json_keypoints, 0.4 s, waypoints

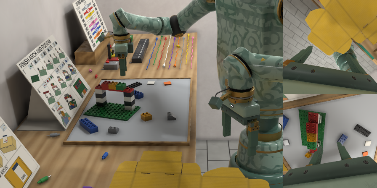R 381 -426 152, 1 0 -100, -41 -91 0, 48. L 318 320 169, 0 0 -100, -1 -100 0, 110. Base. Camera 905 1207 736, -32 -87 -37, -93 36 -6
{"right": {"points": [379.4, -425.8, 272.3, 394.9, -395.4, 152.3, 367.1, -457.0, 152.2]}, "left": {"points": [317.7, 319.5, 288.7, 317.5, 254.7, 168.5, 318.8, 384.7, 168.8]}, "base": [0.0, 0.0, 0.000]}

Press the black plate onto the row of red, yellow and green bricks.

{"right": {"points": [332.4, -507.7, 238.0, 333.8, -474.9, 117.7, 333.7, -542.4, 118.3]}, "left": {"points": [317.8, 319.7, 288.1, 317.6, 255.1, 167.9, 318.9, 385.1, 168.3]}}
